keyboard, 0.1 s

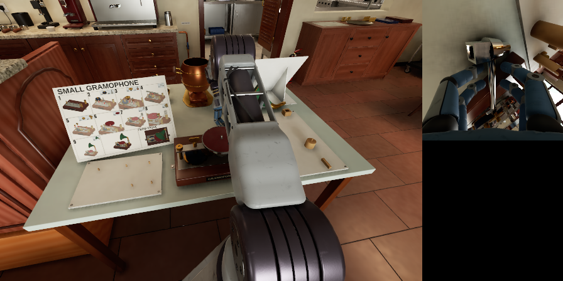R 83 534 691, 27 80 -54, 80 -50 -33, 28, tips 18 -22 147, 18 22 146, -18 22 147, -18 -22 146. Base. Head -41 42. Camera 569, 0 67 74, 100 0 0

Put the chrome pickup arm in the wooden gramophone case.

> d1 s1 x1
